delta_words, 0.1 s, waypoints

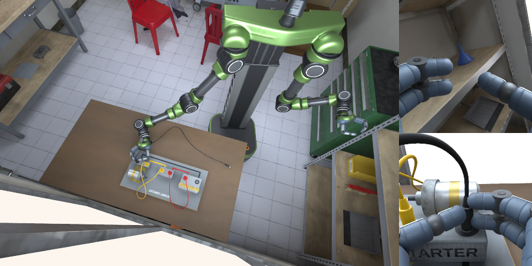R -330 1166 351, -30 -2 -95, -95 -8 30, 2, tips 0 -8 127, 12 11 131, -12 12 131. L 933 971 465, 34 -12 -93, -82 45 -36, 24, tips 0 21 129, 12 -20 131, -12 -20 131. Base. Camera 2095, 4 91 42, 100 -4 0

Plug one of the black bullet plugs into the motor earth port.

R down 2 near 1 tipaway 0 close 2t500510494i500491495m500490494 L right 1 tipaway 0 close 1t500500500i500500500m500500500 B500499500
